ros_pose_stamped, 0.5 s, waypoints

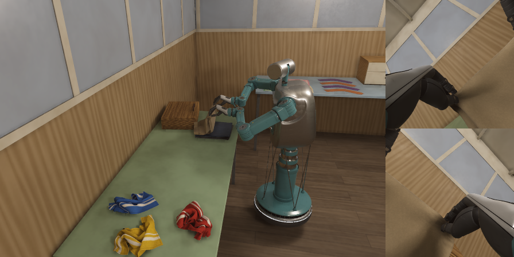R 608 -175 199, 80 1 -59, 59 -1 80, 1, tips 16 34 125, 21 51 126, 4 50 127. L 610 44 199, 80 0 -60, -60 0 -80, 0, tips 15 -34 125, 22 -49 125, 2 -49 124. Base. Camera 292 2035 1040, 20 -88 -43, -98 -21 -3
right_pose: {position: {x: 0.6081, y: -0.1749, z: 0.1995}, orientation: {x: 0.632, y: 0.630, z: 0.321, w: 0.315}}
right_gripper: {position: 0.0012}
right_thumb: {thumb_x: 0.0156, thumb_y: 0.0343, thumb_z: 0.1246}
right_index: {index_x: 0.0212, index_y: 0.0507, index_z: 0.1257}
right_middle: {middle_x: 0.0041, middle_y: 0.0504, middle_z: 0.1266}
left_pose: {position: {x: 0.6095, y: 0.0443, z: 0.1990}, orientation: {x: -0.632, y: 0.632, z: -0.317, w: 0.317}}
left_gripper: {position: 0.0001}
left_thumb: {thumb_x: 0.0155, thumb_y: -0.0339, thumb_z: 0.1245}
left_index: {index_x: 0.0218, index_y: -0.0492, index_z: 0.1253}
left_middle: {middle_x: 0.0020, middle_y: -0.0488, middle_z: 0.1243}
base: {forward: 0.0000, left: 0.0000, turn_left: 0.000}

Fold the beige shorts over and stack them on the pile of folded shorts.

right_pose: {position: {x: 0.5954, y: -0.1751, z: 0.1879}, orientation: {x: 0.629, y: 0.628, z: 0.326, w: 0.322}}
right_gripper: {position: 0.0000}
right_thumb: {thumb_x: 0.0200, thumb_y: 0.0738, thumb_z: 0.1045}
right_index: {index_x: 0.0181, index_y: 0.0235, index_z: 0.1106}
right_middle: {middle_x: 0.0052, middle_y: 0.0349, middle_z: 0.1173}
left_pose: {position: {x: 0.5968, y: 0.0445, z: 0.1873}, orientation: {x: -0.630, y: 0.629, z: -0.323, w: 0.321}}
left_gripper: {position: 0.0000}
left_thumb: {thumb_x: 0.0202, thumb_y: -0.0736, thumb_z: 0.1045}
left_index: {index_x: 0.0170, index_y: -0.0220, index_z: 0.1099}
left_middle: {middle_x: 0.0050, middle_y: -0.0391, middle_z: 0.1186}
base: {forward: -0.0001, left: 0.0000, turn_left: 0.000}
